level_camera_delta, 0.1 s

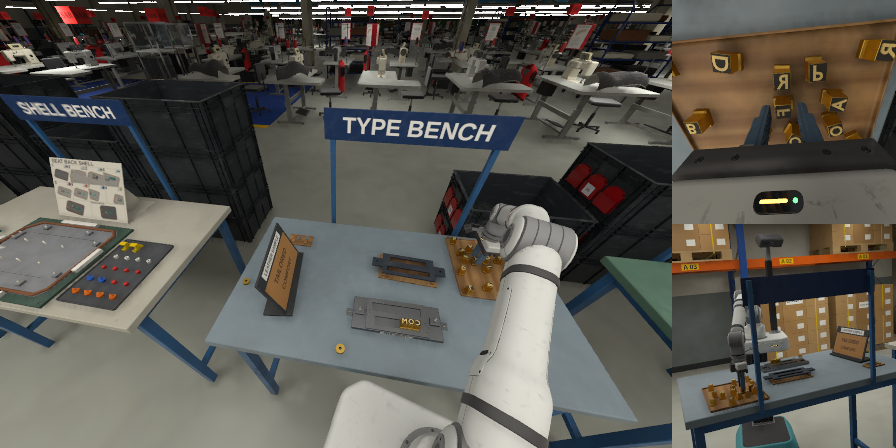R 569 713 586, 0 100 0, 16 0 99, 32. Base. Head 23 42. Camera 753, 0 67 74, 100 0 0

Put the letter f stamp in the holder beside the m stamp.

R500507500500500500500 B500500500
